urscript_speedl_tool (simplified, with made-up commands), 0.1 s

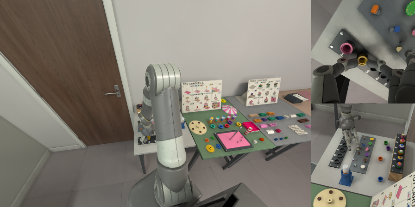R -57 795 476, 3 100 3, 67 -5 74, 20, tips 0 -25 158, 30 115 164, 0 19 160, -30 115 164. Camera 825, 0 66 75, 100 0 0

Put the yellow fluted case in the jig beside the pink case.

speedl(in_tool([0.006, 0.004, 0.006, 0.00, 0.00, 0.00]), a=5)
rq_move(226)
set_thumb([0.000, 0.000, 0.000])
set_index([0.000, 0.000, 0.000])
set_middle([0.000, 0.013, -0.002])
set_ring([0.000, 0.000, 0.000])
